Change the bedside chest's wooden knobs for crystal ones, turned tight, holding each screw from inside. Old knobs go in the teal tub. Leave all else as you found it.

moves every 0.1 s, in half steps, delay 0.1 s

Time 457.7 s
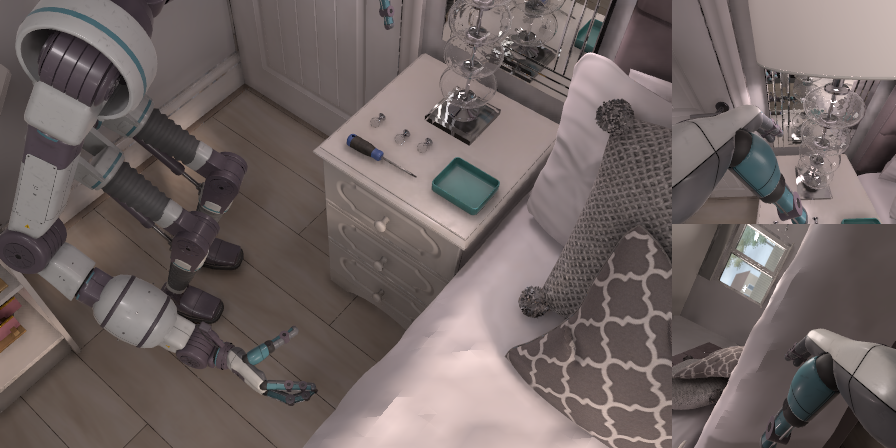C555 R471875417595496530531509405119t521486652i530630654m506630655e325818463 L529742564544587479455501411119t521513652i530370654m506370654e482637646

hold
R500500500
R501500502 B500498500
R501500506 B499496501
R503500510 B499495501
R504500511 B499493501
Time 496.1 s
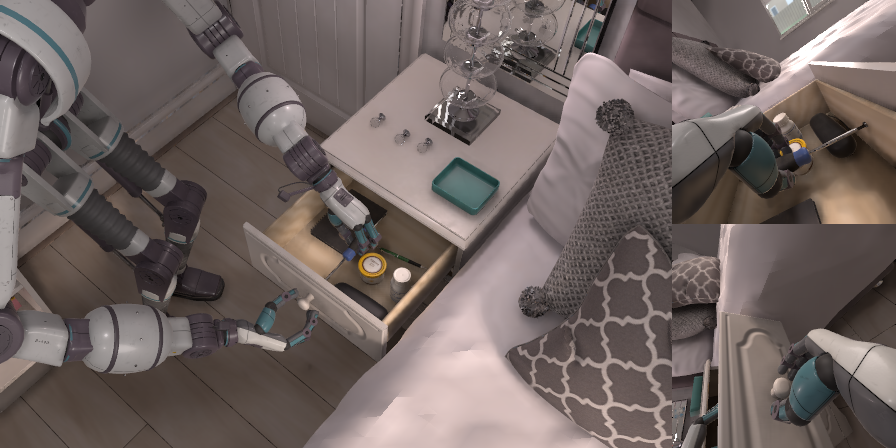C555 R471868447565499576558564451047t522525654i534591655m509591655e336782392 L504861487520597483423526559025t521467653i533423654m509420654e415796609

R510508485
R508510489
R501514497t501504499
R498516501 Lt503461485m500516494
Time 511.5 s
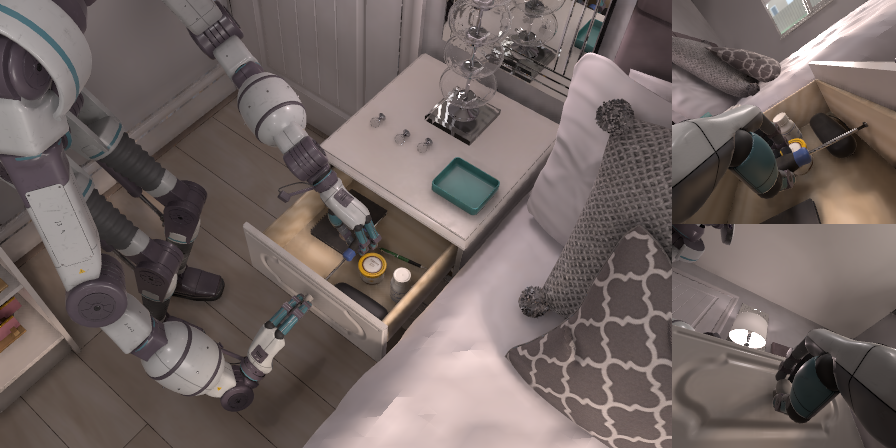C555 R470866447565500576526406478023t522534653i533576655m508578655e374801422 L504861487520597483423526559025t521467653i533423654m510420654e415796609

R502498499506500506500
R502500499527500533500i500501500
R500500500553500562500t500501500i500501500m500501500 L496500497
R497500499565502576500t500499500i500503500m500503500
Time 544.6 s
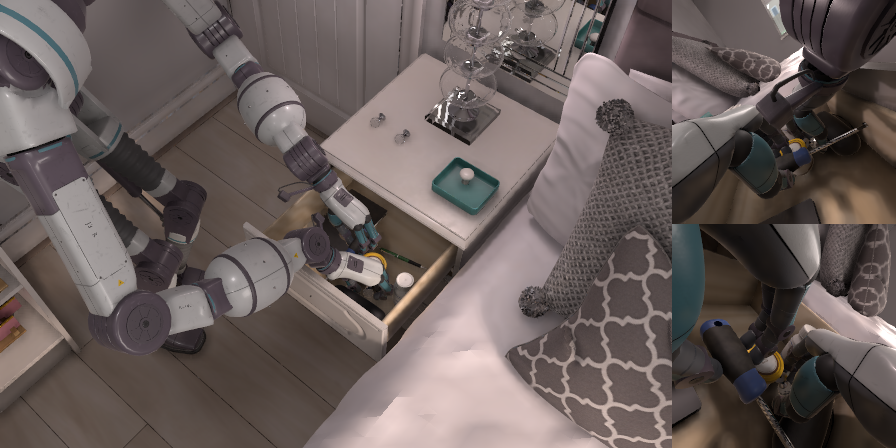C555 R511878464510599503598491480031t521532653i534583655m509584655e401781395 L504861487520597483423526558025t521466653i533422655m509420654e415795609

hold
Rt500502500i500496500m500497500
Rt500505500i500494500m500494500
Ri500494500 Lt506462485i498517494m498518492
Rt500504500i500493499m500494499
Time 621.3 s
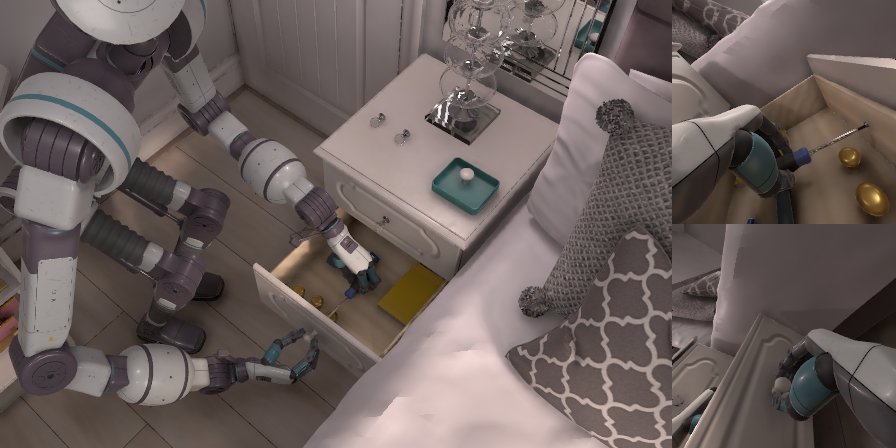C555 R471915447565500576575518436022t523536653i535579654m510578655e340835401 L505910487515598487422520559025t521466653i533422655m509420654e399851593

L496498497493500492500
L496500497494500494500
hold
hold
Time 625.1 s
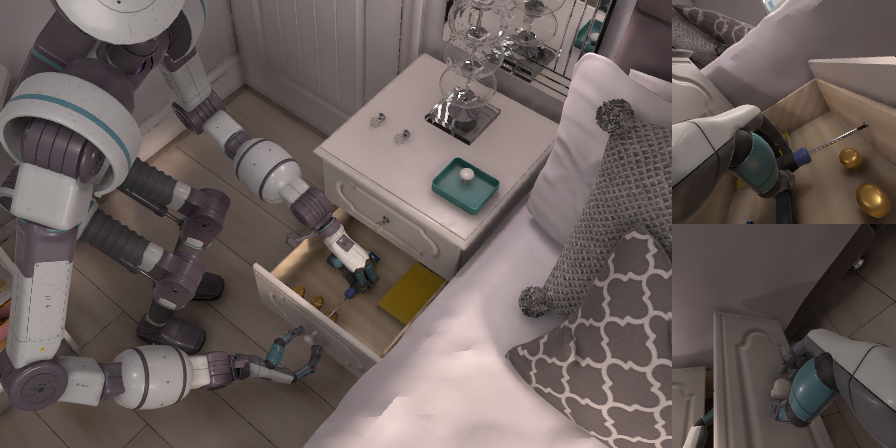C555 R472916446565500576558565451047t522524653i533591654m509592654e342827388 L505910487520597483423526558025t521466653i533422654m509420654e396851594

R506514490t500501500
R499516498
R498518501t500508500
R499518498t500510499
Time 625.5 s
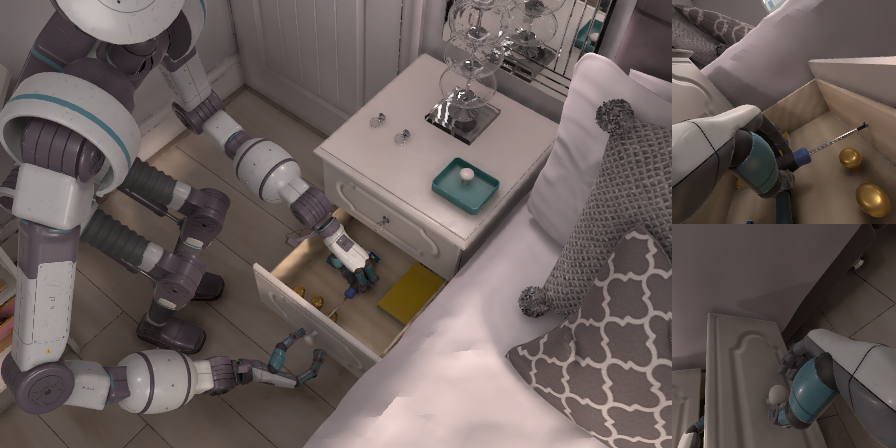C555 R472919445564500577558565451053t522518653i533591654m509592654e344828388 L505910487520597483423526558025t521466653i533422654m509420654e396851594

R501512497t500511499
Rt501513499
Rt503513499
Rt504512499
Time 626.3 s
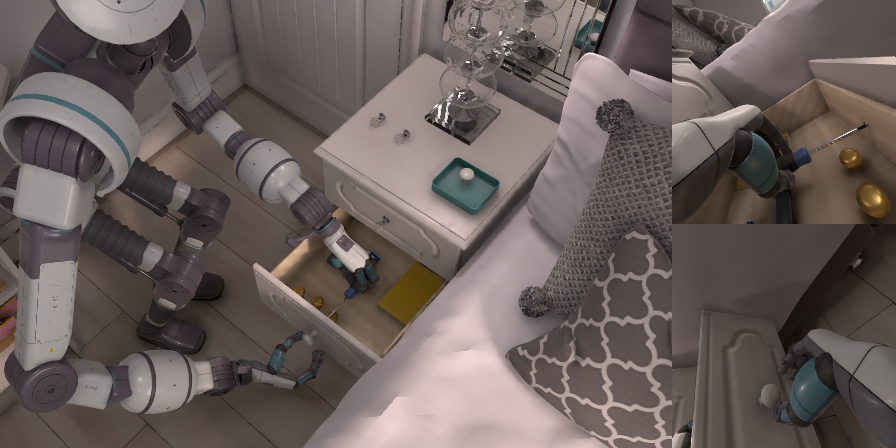C555 R472922446564500577559564451048t517524653i533591654m509592654e345828389 L505910487520596483423526558025t521466653i533422654m509420654e396851594

hold
R509508491t509511499
R514516488
R520516482t510512499
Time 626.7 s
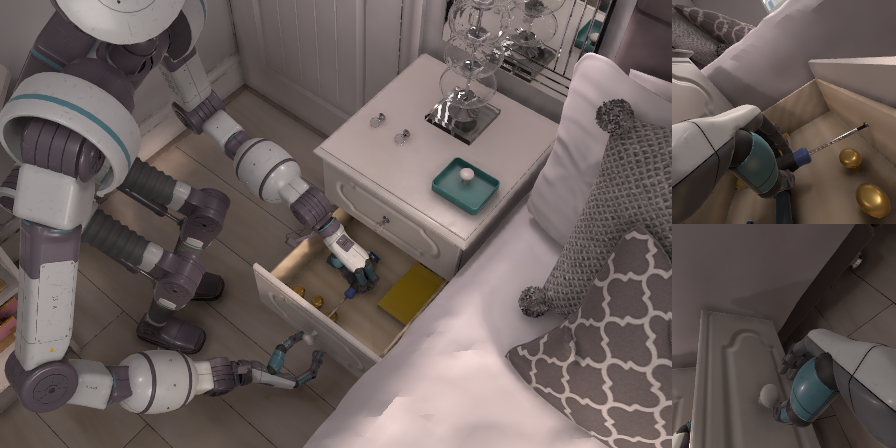C555 R472923445564500577559564451047t518525653i533591654m509592654e347829389 L505910487520596483423526558025t521466653i533422654m509420654e396851594

R525508479
R526498481t510505499 Lt506461485m499517494
R524490482t508498500
R520484487t504494501
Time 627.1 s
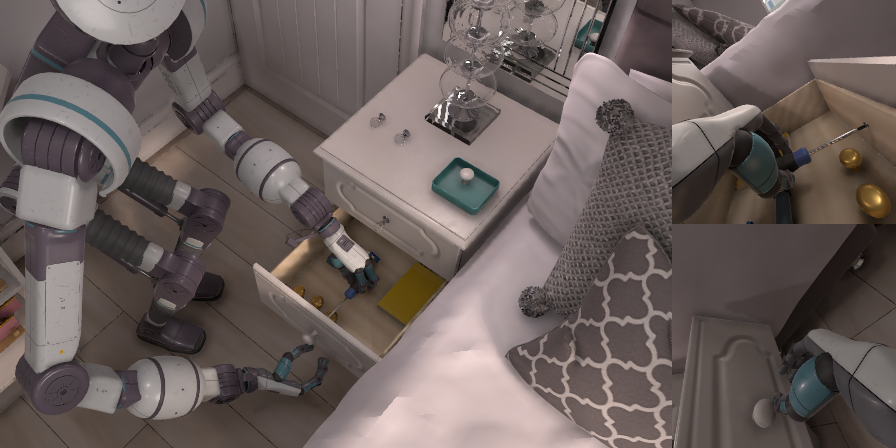C555 R476925441564500576559564451034t526537652i533591654m509592654e352829387 L505910487520597483423526558025t521466653i533423654m509420654e396851594

R515478490t501492501
R504476495t497491501
R498474501t495490501
R493474508t494490501
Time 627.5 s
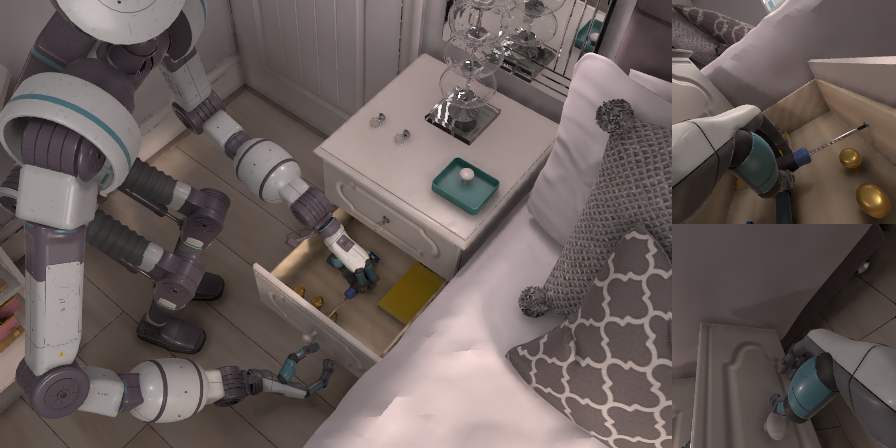C555 R479920439564500576558564451039t528532652i533591654m509592654e350827385 L505910487520597483423526558025t521466653i533423654m509420654e396851594

R485480515t493489501
R478490519t493489501
R475498521t492490501
R475510521t491494500
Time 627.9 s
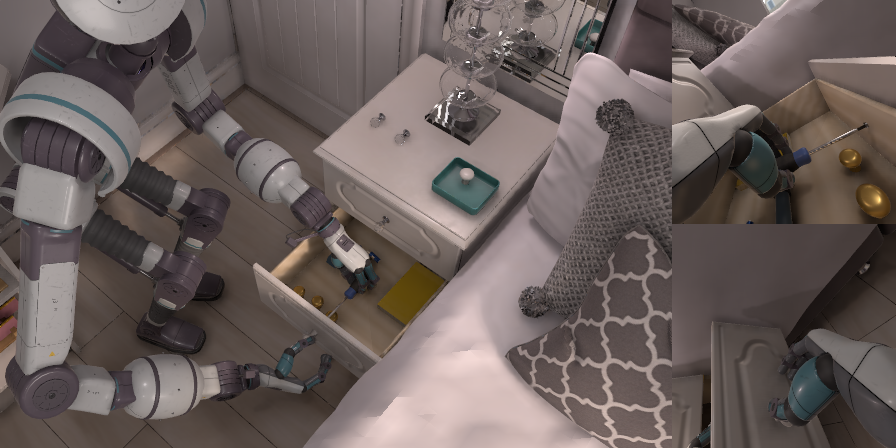C555 R476916442565500576558565451049t526522653i533591654m509592654e345826386 L505910487520596483423526558025t521466653i533423654m509420654e396851594

R478518519t490499500
R484526513t493504500
R491528505t496506500
R501528497t500507499
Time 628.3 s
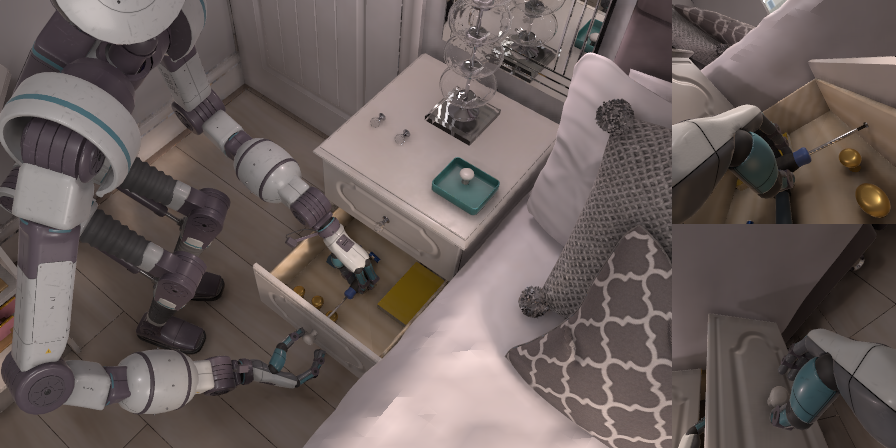C555 R472920445564500576558565451054t516517654i533591654m509592654e345828388 L505910487520597483423526558025t521466653i533423654m509420654e396851594

R508526493t501508499
R514520488t503508499
R520512482t505507500
R522502481t507507500
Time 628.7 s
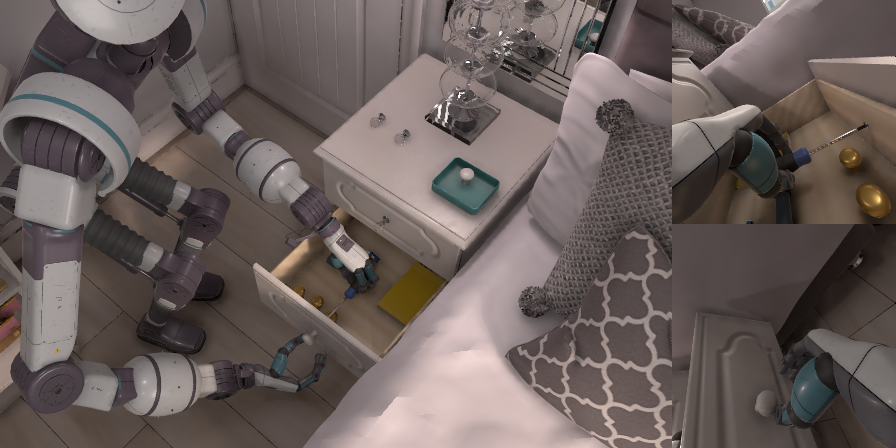C555 R474925444564500577559564451049t514522653i533591654m509592654e350829388 L505910487520597483423526558025t521466653i533423654m509420654e396851594

R523492480t508505500
R522482486t509502501
R517474490t509498501 Li498517494m498517493
R508470498t508494501
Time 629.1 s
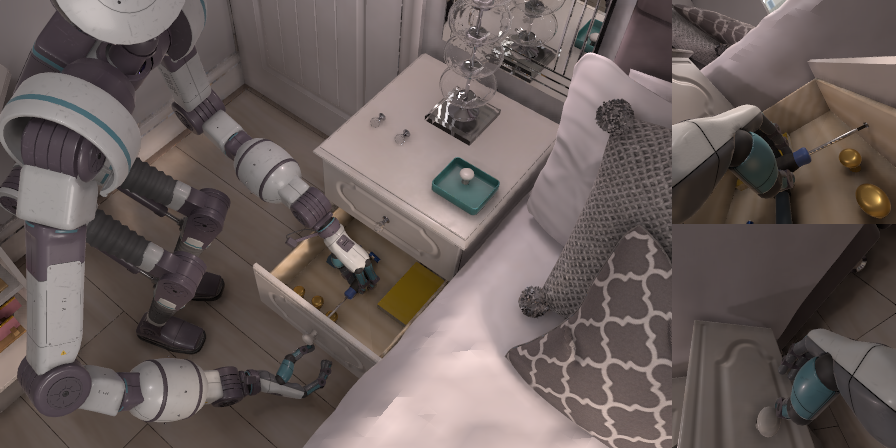C555 R478923440564500576559564451038t520533652i533591654m509592654e352828386 L505910487520597483423526558025t521466653i533423654m509420654e396851594

R500472504t505491501
R492474511t502490501
R485480515t498489501
R478488519t496490501
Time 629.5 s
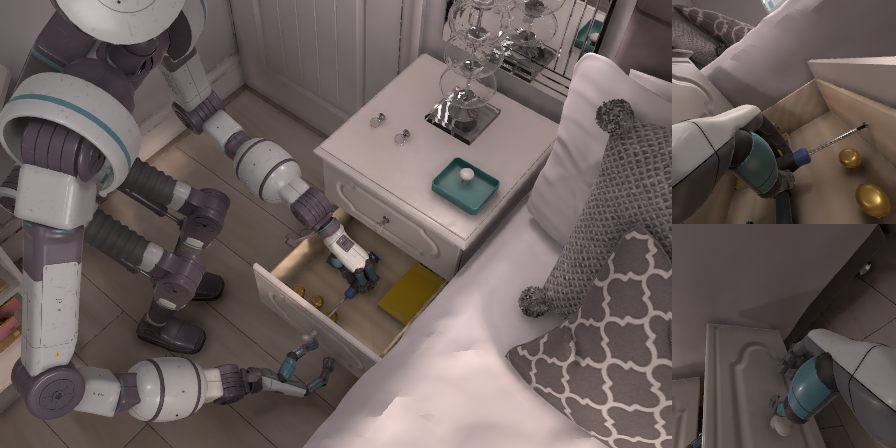C555 R478917440564500576558564451044t528527653i533591654m509592654e348826385 L505910487520597483423526559025t521466653i533423654m508420654e396851594

R477498520t494492501
R477508520t493495501
R477516517t492499500
R483524514t492503500
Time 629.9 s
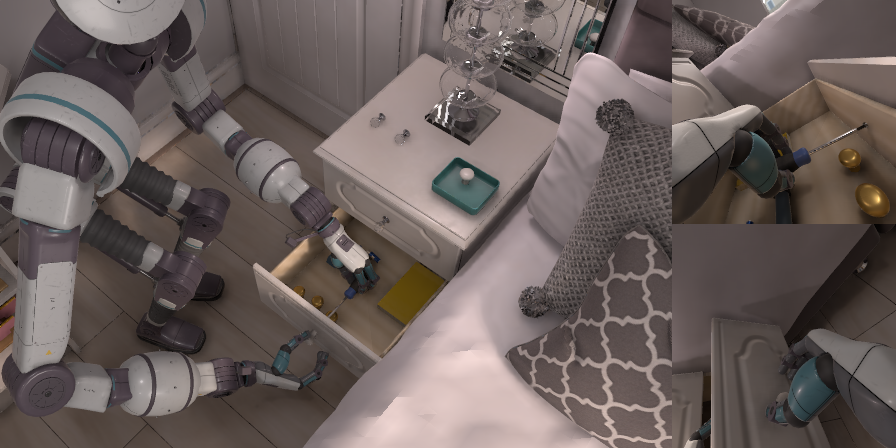C555 R474917444565500576558565451054t525517654i533591654m509592654e344827387 L505910487520596483423526559025t521466653i533423654m508420654e396851594

R490530508t494506499
R501530497t496508499
R507526492t499510499 L498500497
R514520488t502510499
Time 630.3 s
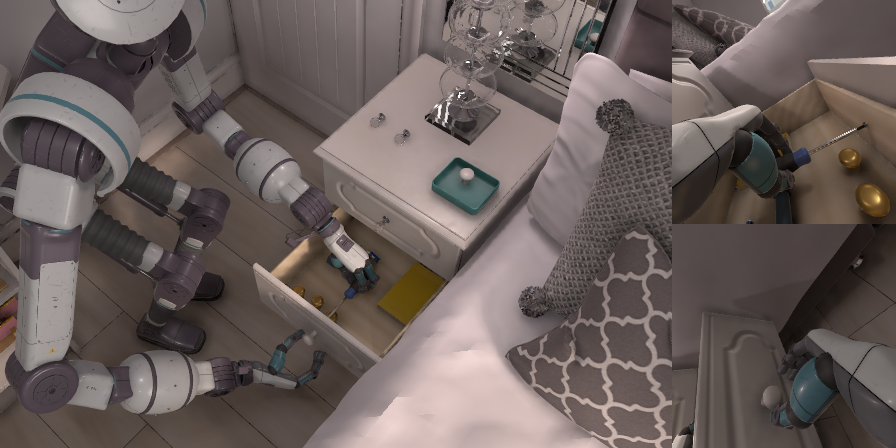C555 R473923445564500576558564451053t516518653i533591654m509592654e347829389 L505910487520597483423526559025t521466653i533423654m508420654e396851594

R520512482t504509499 L498498497
R522502481t506508500
R523494480t508506500
R520482487t510502501
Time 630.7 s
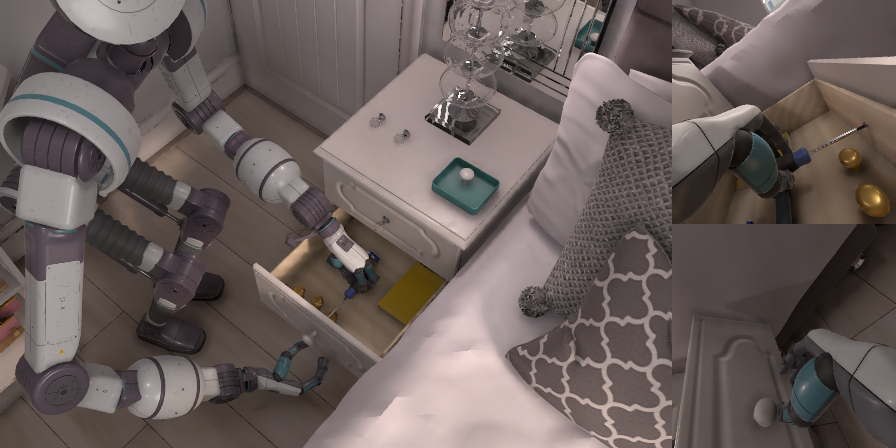C555 R477925441564500576559564451040t516531652i533591654m509592654e351829387 L505910487520597483423526559025t520466653i532423654m508420654e396851594

R516474491t509498501
R508472498t507493501
R499472503t505490502
R491474509t502489502
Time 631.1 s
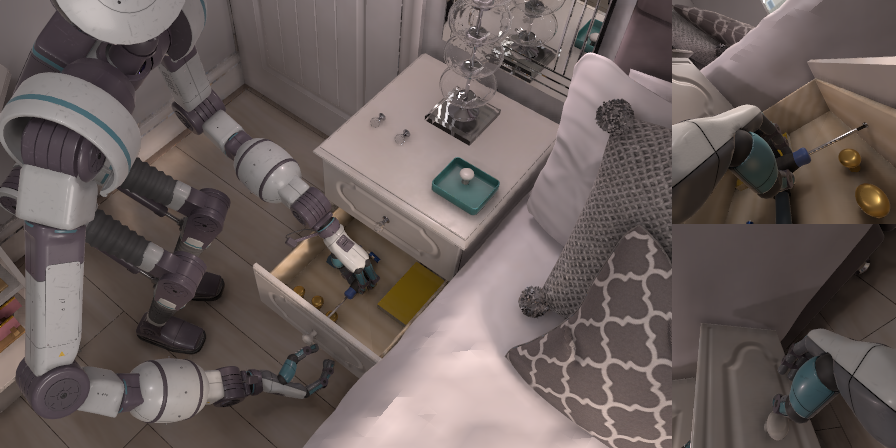C555 R479920439564500576559564451038t525534652i533591654m509592654e350827385 L505910487520597483423526559025t520466653i532423654m508420654e396851594

R485480515t499489501
R478488519t496490501
R475498521t494492500
R477510520t493495500
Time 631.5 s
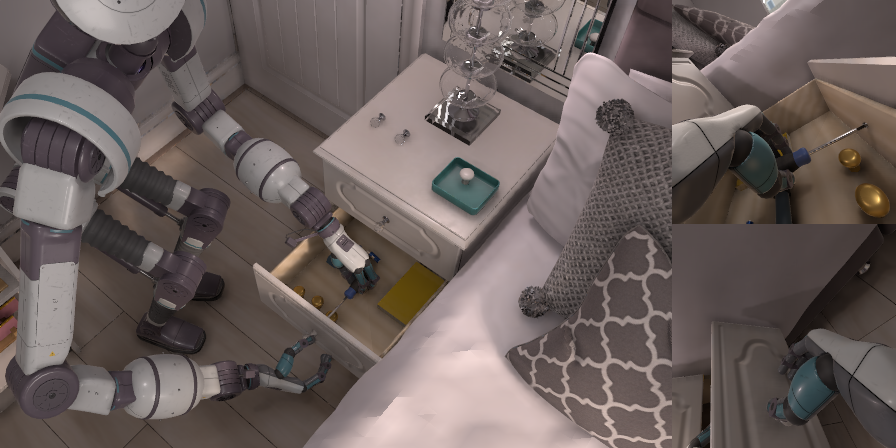C555 R476916442565500576558565451049t528522654i533591654m509592654e345826386 L505910487520596483423526559025t521466653i532423654m508420654e396851594

R480516518t492499500
R484524513t492503500
R488528507t494506499
R494520501t496508499
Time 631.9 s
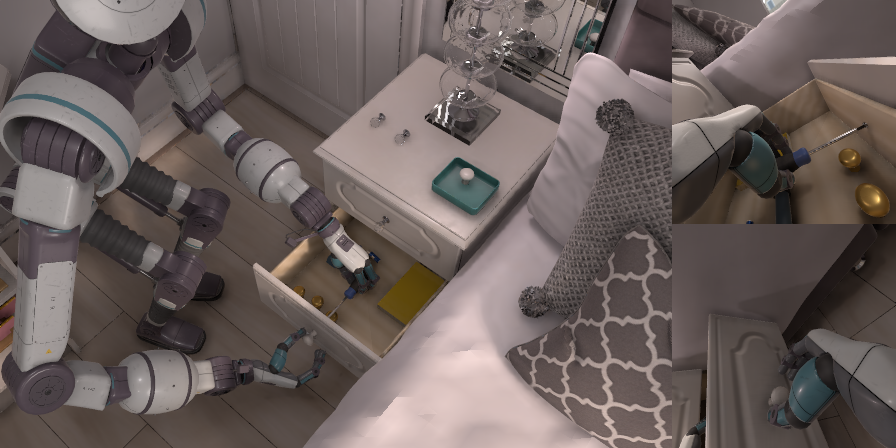C555 R473919445564500576558565451055t520516654i533591654m509592654e345828388 L505910487520596483423526558025t521466653i532423654m508420654e396851594

Rt499510499
Rt501509499
Rt503509499
Rt504509499
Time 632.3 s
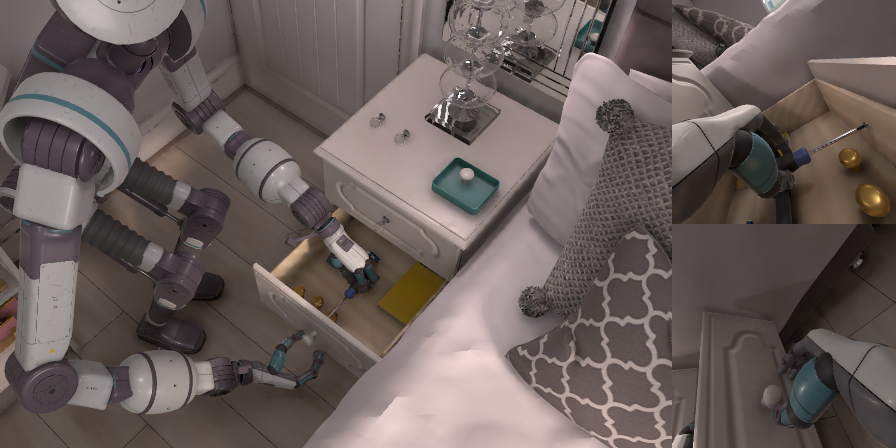C555 R472921445564500577559564451051t516521653i533591654m509592654e345828389 L505910487520596483423526558025t521466653i532423654m508420654e396851594

R501502497t505509500
Rt506509500
Rt507510500
Rt507510499
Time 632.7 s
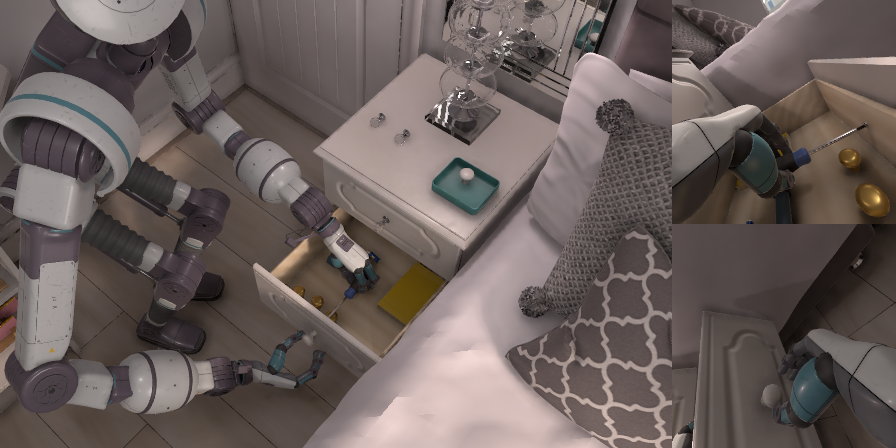C555 R472921446564500577559564451049t517522653i533591654m509592654e345828389 L505910487520596483423526558025t521466653i532423654m508420654e396851594

R503502496t508510499
R503508494t508510499
R507512492t509511499
R509512491
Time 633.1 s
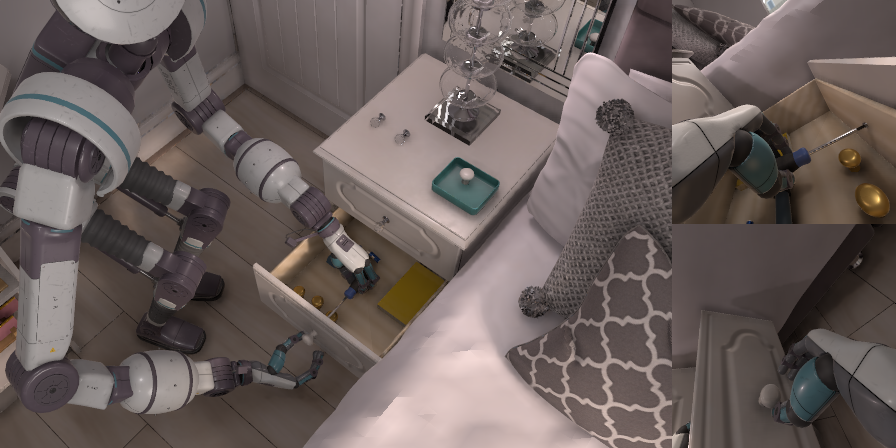C555 R472923446564500577559564451048t519523653i533591654m509592654e346829389 L505910487520596483423526558025t521466653i532423654m508420654e396851594

R512508489t509511499
R513506486t510510499
R513504486t510507499
R514500488t510503499
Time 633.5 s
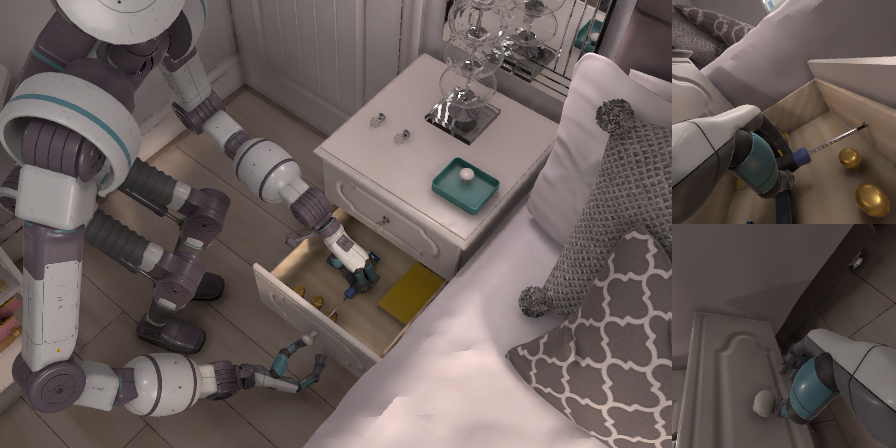C555 R474925444564500576559564450037t520534652i533591654m509592654e349830389 L505910487520597483423526559025t520466653i532423654m508420654e396851594

R514498488t509498500
R513496490t508493501
R512496493t505490502
R510494494t503488502
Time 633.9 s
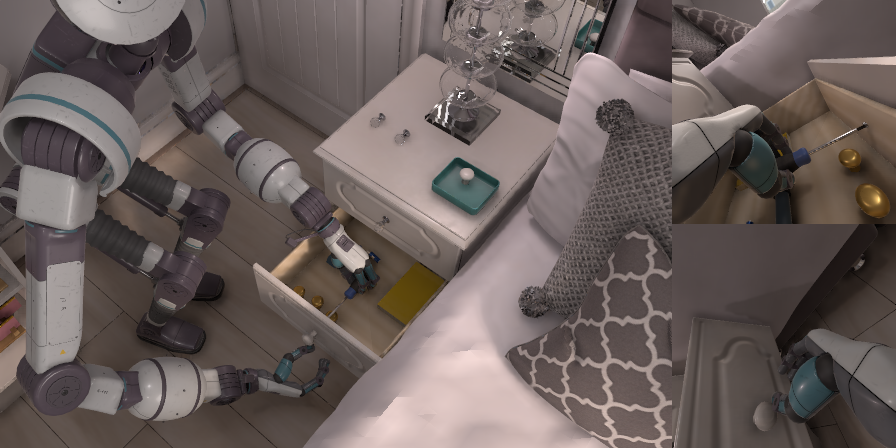C555 R476925441564500576559564451036t526536651i533591654m509592654e352829387 L505910487520597483423526559025t520466653i532423654m508420654e396851594

R510490494t502486502
R508488498t500485502
R506488499t498485502
R503488501t496485502
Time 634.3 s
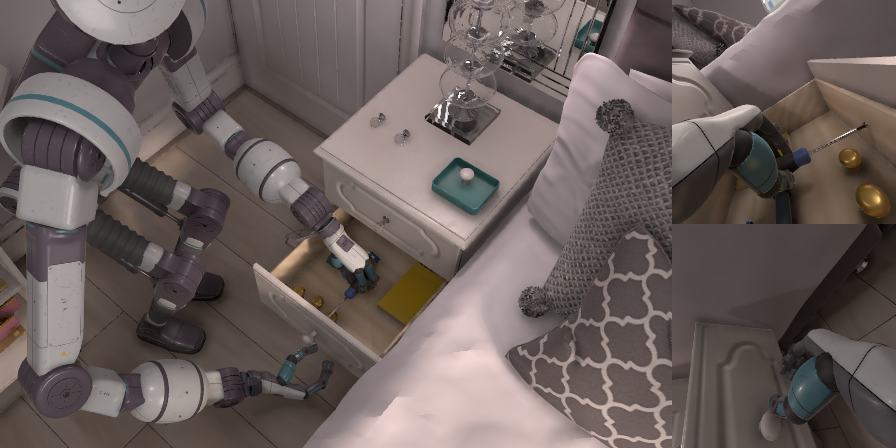C555 R478923439564500576559564451041t528530652i533591654m509592654e353828386 L505910487520597483423526559025t520466653i532423654m508420654e396851594

R502486503t495485502
R498486505t494485501
R495488507t493486501 L499498498
R494488510t492486501
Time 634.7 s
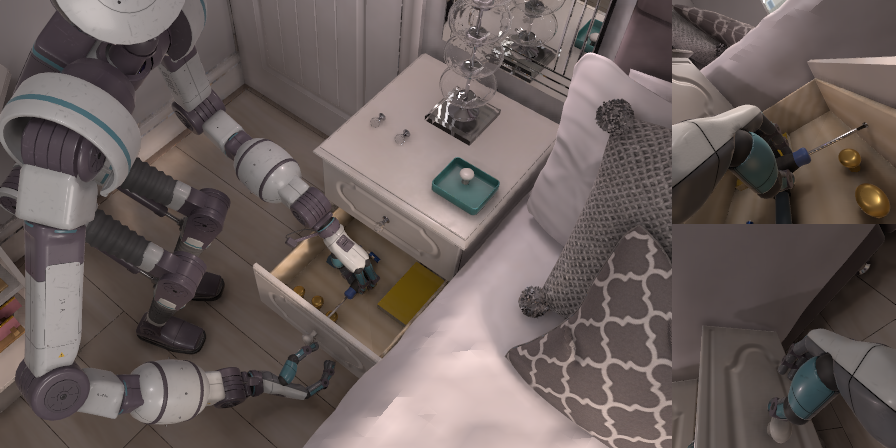C555 R479920438564500576558565451046t527525653i533591654m509592654e352827384 L505910487520597483423526559025t521466653i532423654m508420654e396851594

R491490512t490488500 L498498497
R489492513t489491500
R488492511t489495499
R485496510t489498499
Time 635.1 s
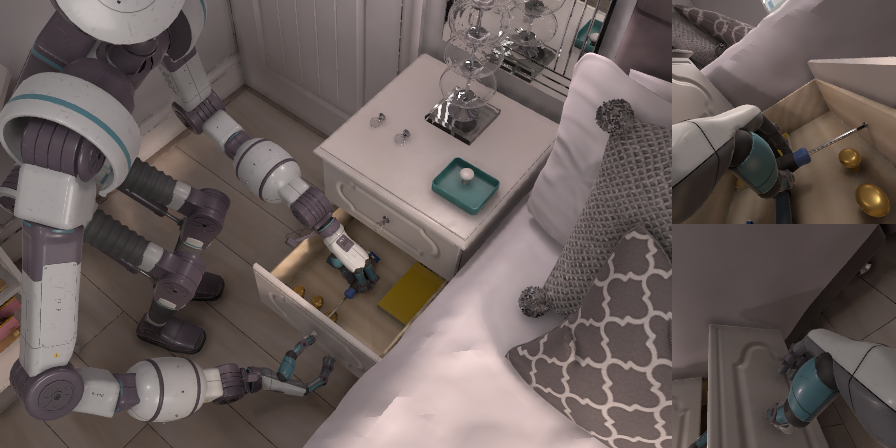C555 R478917440564500576558565451057t523515654i533591654m509592654e349826384 L505910487520596483423526558025t521466653i532423654m508420654e396851594

R485498510t490502499
R485500510t492505499
R484504509t494508499
R484506509t495509499
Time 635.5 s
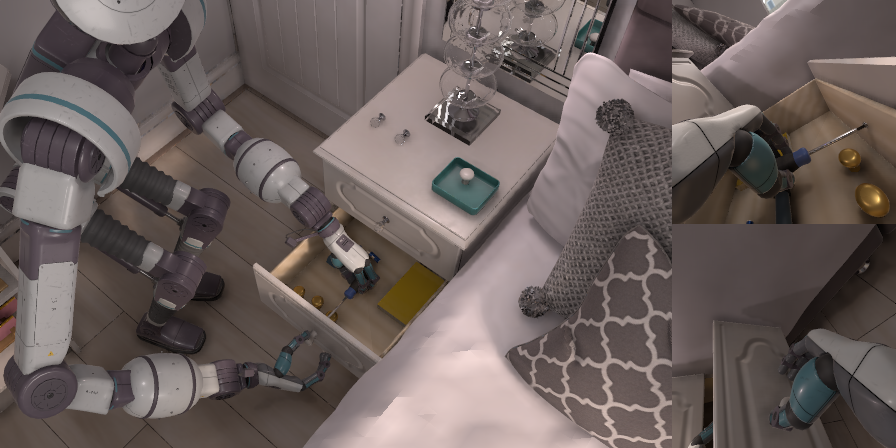C555 R476916442565500576558565451056t519515654i533591654m509592654e346826385 L505910487520596483423526558025t521466653i532423654m508420654e396851594

R484506509t496511499
R484510509t496512498
R486514508t497512498
R488516507t497513498
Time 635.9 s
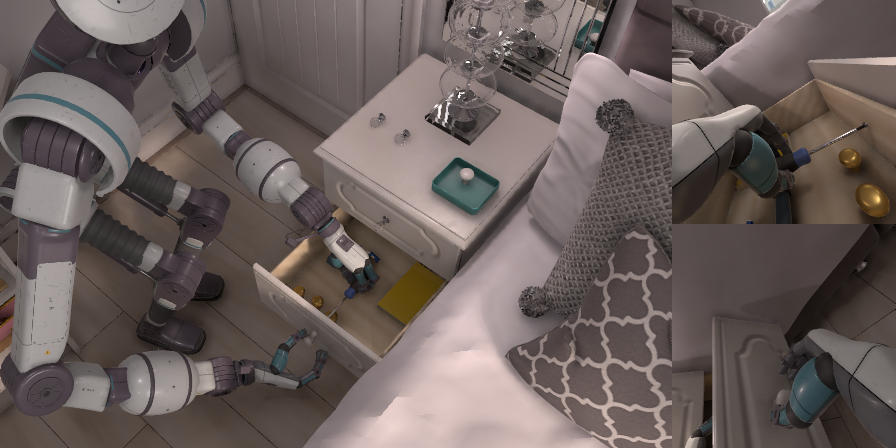C555 R473917444565500576558565451053t519518653i533591654m509592654e344826387 L505910487520596483423526558025t521466653i532423654m508420654e396851594

R489516504t498514498
R492518502t499514498
R495518498t501515498
R498518497t503514499
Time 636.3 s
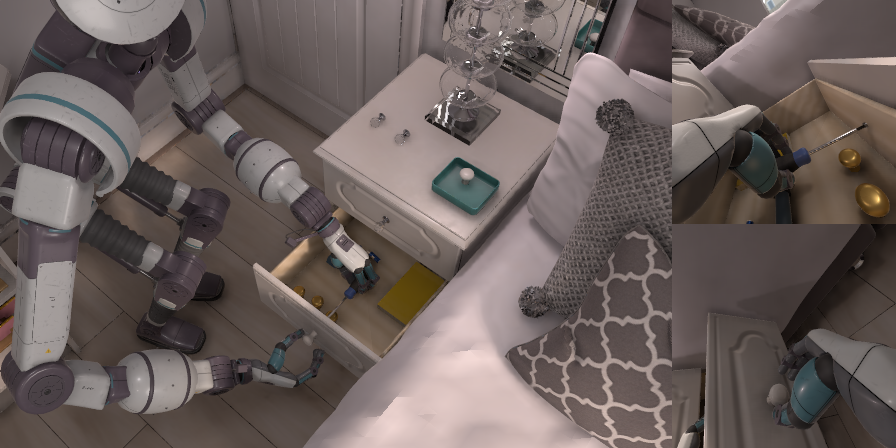C555 R472920445564500577559564451049t515523652i533591654m509592654e344827388 L505910487520596483423526558025t521466653i532423654m508420654e396851594

R500516496t505514499
Rt507513499
R502504495t508511499 Lt505461485
Rt510510499
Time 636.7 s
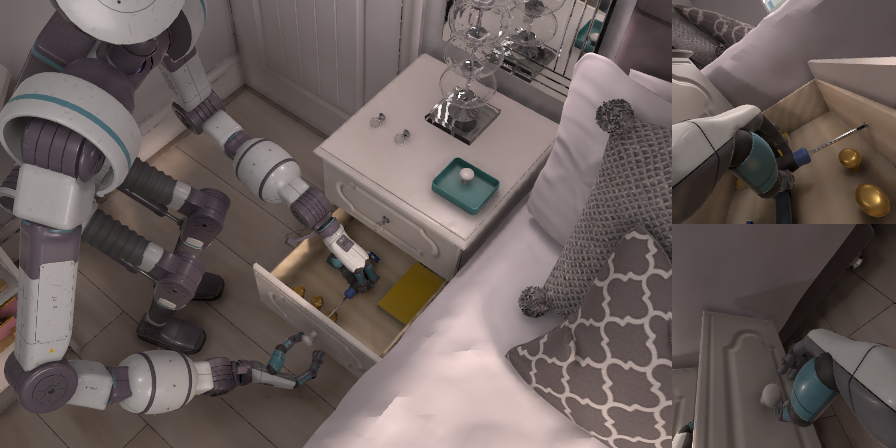C555 R472921446564500577559564451045t515527652i533591654m509592654e345828389 L505910487520596483423526558025t520466653i532423654m508420654e396851594

Rt511509499
Rt511508500
R503496494t508506500i500499500m500498500
R501488497t506506500i500496500m500495500
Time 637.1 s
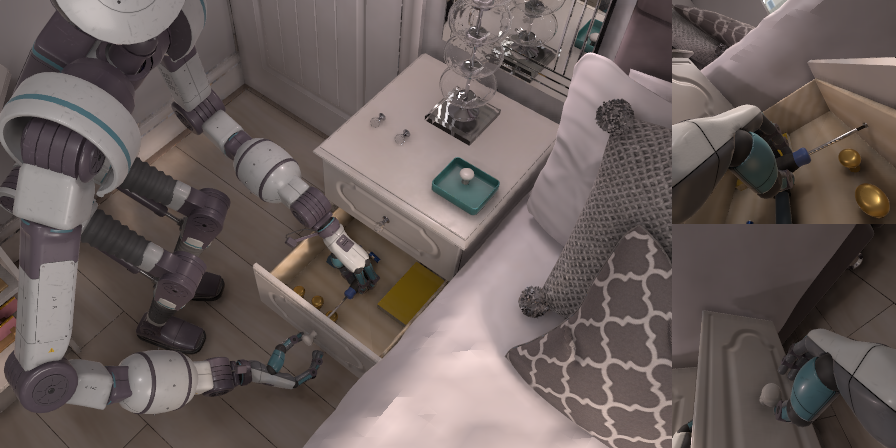C555 R471921446564500577559564450045t516526653i533591654m509591654e345828389 L505910487520597483423526558025t520466653i532423654m508420654e396851594

R500480500t505506500
R498478501t505501500i500496500m500495500
R497476502i500496500m500495500
R496480505m500495500
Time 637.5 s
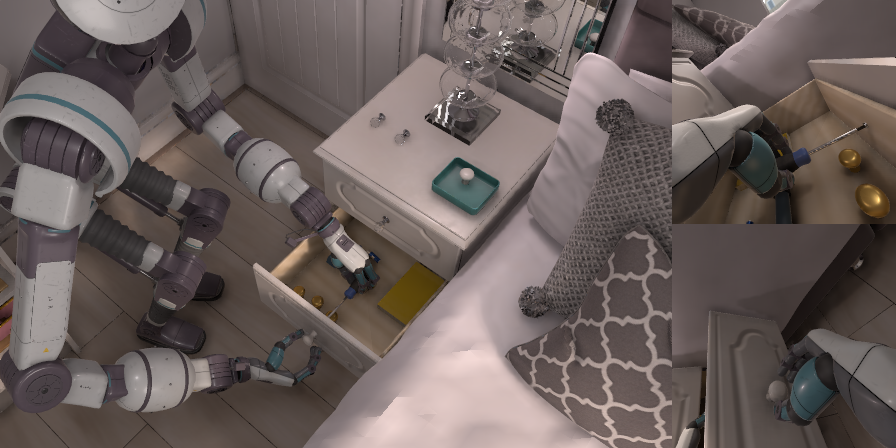C555 R471916446564500576559564451038t520527653i533585654m509584654e341827388 L505910487520597483423526558025t520466653i532423654m508420654e396851594

R494484506i500496500m500495500
R497492504501500502500i500497500m500495500
R498498501i500496500m500495500
Ri500496500m500500499
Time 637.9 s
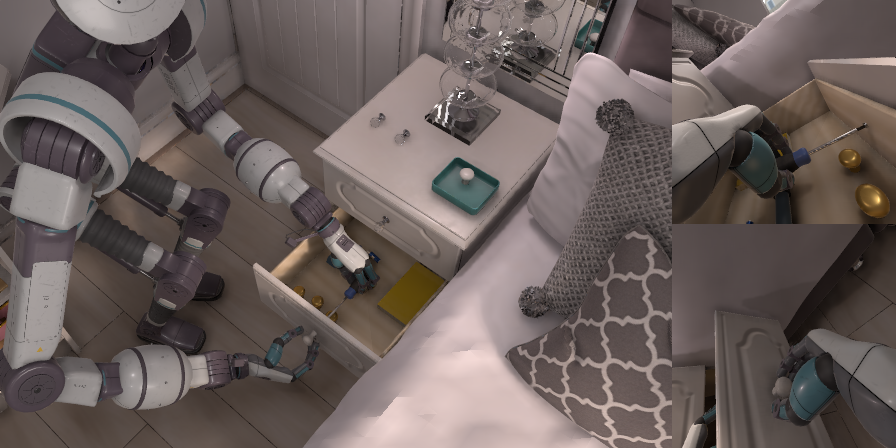C555 R470915447565501576558565451034t521527653i533582654m509580655e339826388 L505910487520597483423526558025t520466653i532423654m508420654e396851594

Ri500496500m500501499
Rt501506500i500499500m500496499
R498500501491500489500t502518497i499494498m499489497
R500500500466500459500t503530492i498487496m499483494
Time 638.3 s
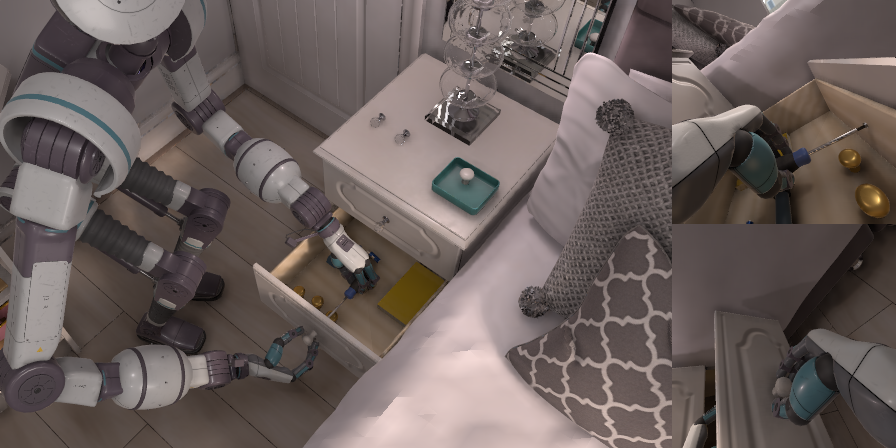C555 R470915447565500576560562449025t522534652i533580654m509579655e339827389 L505910487520597483423526558025t520466653i532423654m508420654e396851594

R500500500444500433500t503532488i498484494m499481492
R497500499436502421500
R497500499435502420500t503532488i498482494m499480491
R499498498434502418500
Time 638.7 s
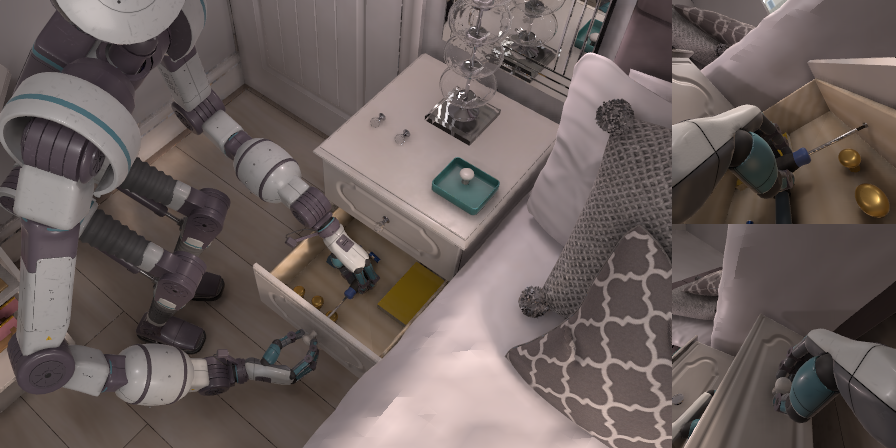C555 R470915447565501576576498435022t523536652i534578654m510578654e341838405 L505910487520597483423526558025t520466653i532423654m508420654e396851594

R499498498434500418500m498479491
R498498501435500420500
R498498501436500421500 L498500497
R500500500435498420500
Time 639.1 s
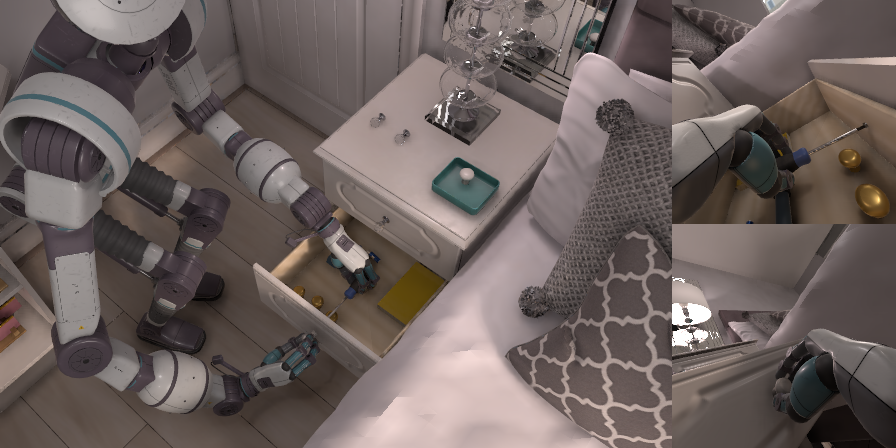C555 R470915447566501575548422459021t522536652i534577654m509577655e360847416 L505910487520597483423526558025t520466653i532423654m508420654e396851594

R499500498442498429500
R496498497469498460500 L498498497m500518492
R495498496490496487500
R494498494
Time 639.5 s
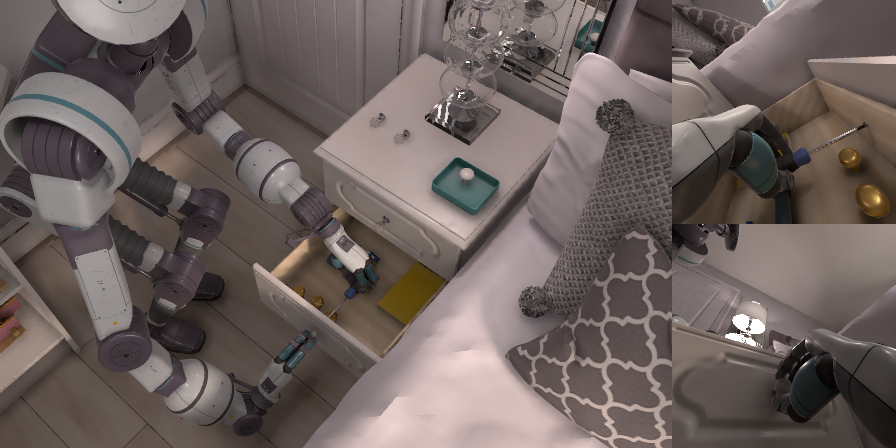C555 R470915447565500576526406478021t522535652i534576654m509577655e376848419 L505910487520597483423526558025t520466653i532423654m509420654e396851594

hold
R493500495501500502500
hold
hold
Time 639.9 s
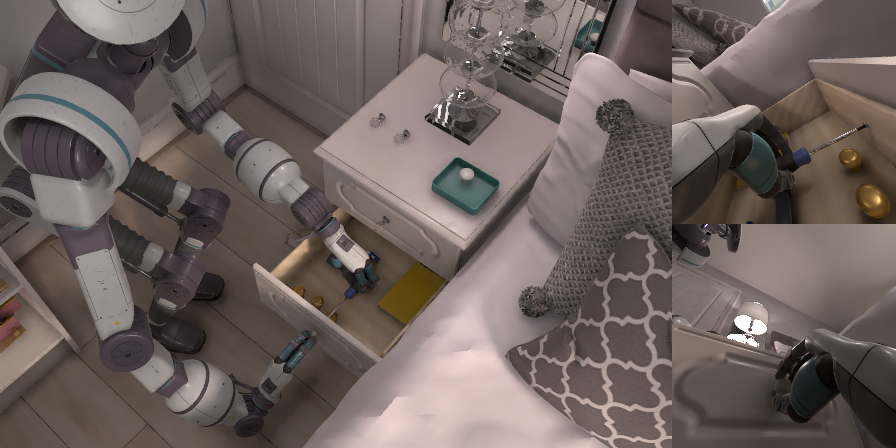C555 R470915447565500576526406478021t522535652i534576654m509577655e376848419 L505910487520597483423526558025t520466653i532423654m509420654e396851594

R495498496t502523493i498490497m500487495
R497498499t500505499i499498499m500497499
Rt500499500i500501500m500501500
R498500501506500506500
R500500500527500533500t501500500i500501500
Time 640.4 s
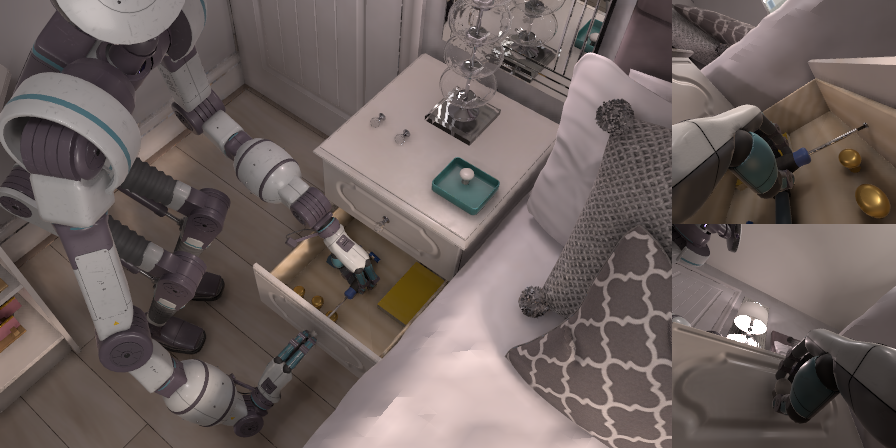C555 R470915447565500576526406478025t521533653i534578654m509579655e375848419 L505910487520596483423526558025t520466653i532423654m509420654e396851594

R500500500553500562500i500501500m500500499
R497500499566500578500t500497500i500504500m500503500e381478468 L498498497
R497500499568500581500t500493500i500508500m500510499
R499500498569502583500m500510499
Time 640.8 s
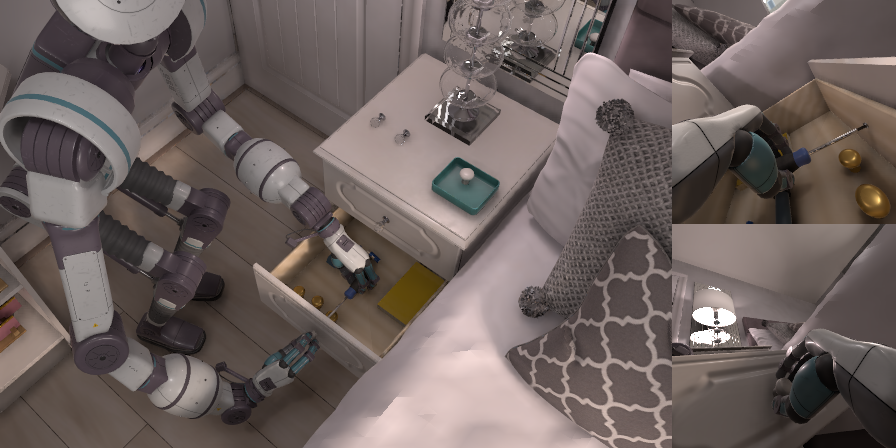C555 R471915447564500577566448446033t521529653i534583654m509583655e354844413 L505910487520596483423526558025t520466653i532423654m509420654e396851594

R498500501569502583500t500498500m500506499
R497498502569502583500t500501500i499502500m500501500
R498498501566502582500m500498500
R498500501566500582500
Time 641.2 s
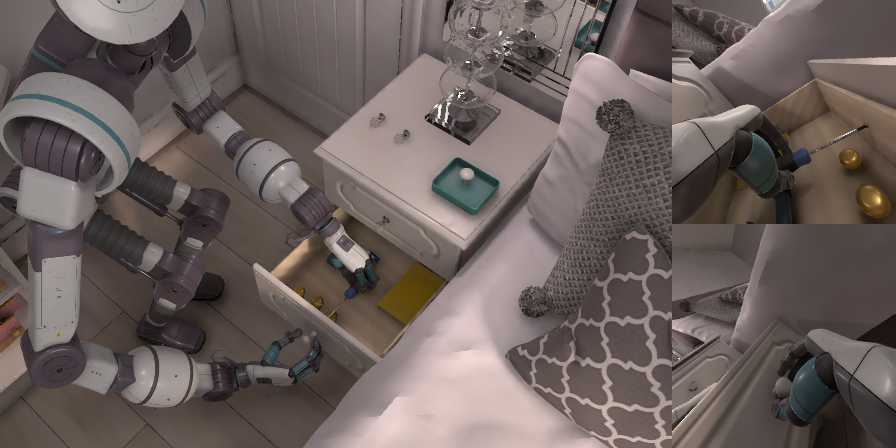C555 R471915447565499576575522437040t522527653i534587654m509589654e339834400 L505910487520596483423526558025t520466653i533423654m509420654e396851594

R497500502563500577500
R497498502539500549500 L499500498
hold
R498500501500500504500 L496498497
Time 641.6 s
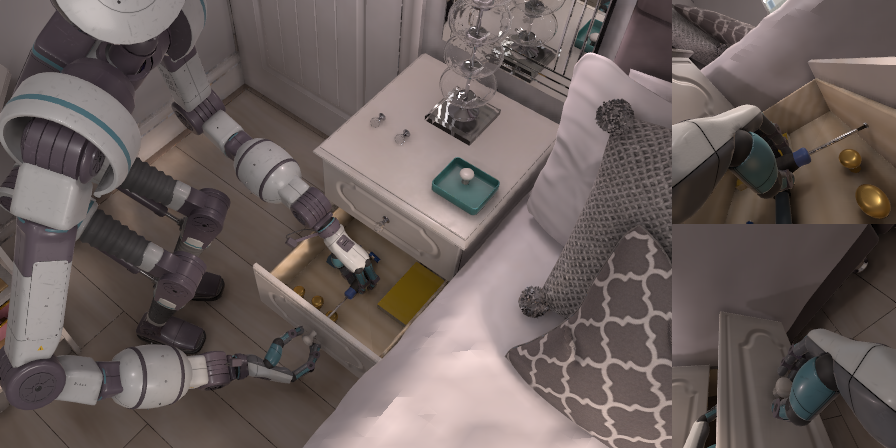C555 R470915447565499576559564451040t522528653i533587654m509588654e339827389 L505910487520597483423526558025t520466653i533423654m509420654e396851594

hold
hold
Rt500501500m500499500
R500500500501500502500t500504500i500497500m500496500 L498500497
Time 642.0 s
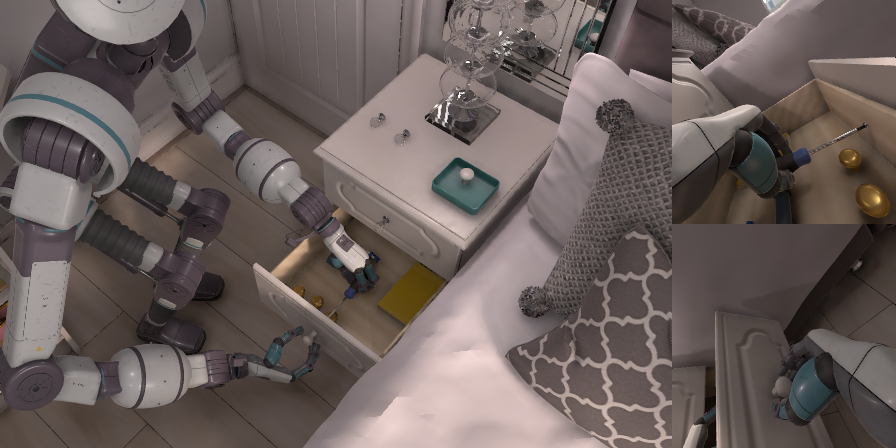C555 R470915447565500576558564450039t522528653i533587654m509587654e338827390 L505910487520597483423526558025t520466653i533423654m509420654e396851594

hold
Rt500504500i500497500m500496500
R500500500499498498500t500503500i500497500m500496500
R500500500495498491500t500503500i500497500m500496500
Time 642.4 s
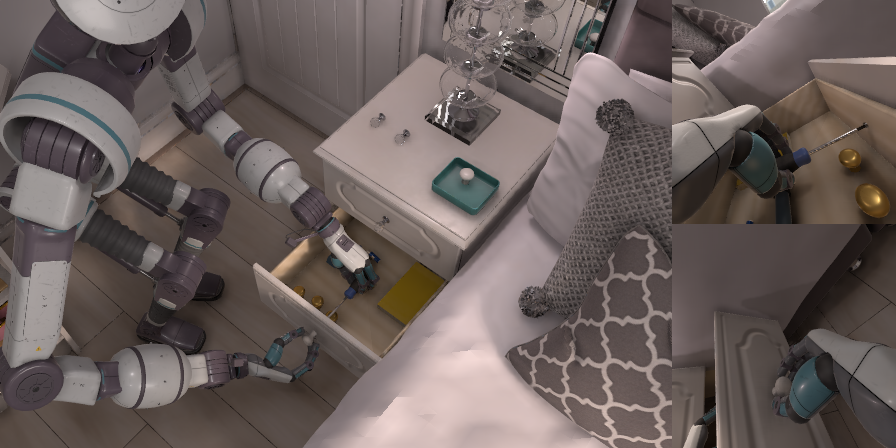C555 R470915447565500576558565451030t522533653i533584654m509582654e339826389 L505910487520597483423526558025t520466653i533423654m509420654e396851594

R502500499473500467500t499503500i500497500m500499500
R500500500447502438500t499503500i500497500m500501500
R498500501437502423500t500499500i500497500
R500500500435502420500t500498500i500497500
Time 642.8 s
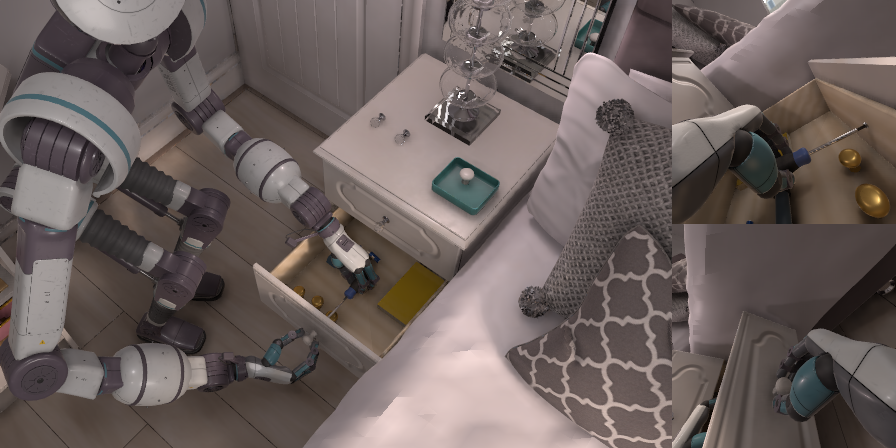C555 R470914447565501576576511436028t522533653i534580654m509583654e338834401 L505910487520596483423526558025t520466653i533423654m509420654e396851594

R500502500435500420500t500506499i500498500m500497499
R498502501435500420500t502522495i499493498m500490497
R500500500434500418500t503534488i498486495m499485494
R503500501434500418500t503536486i498483494m499484493
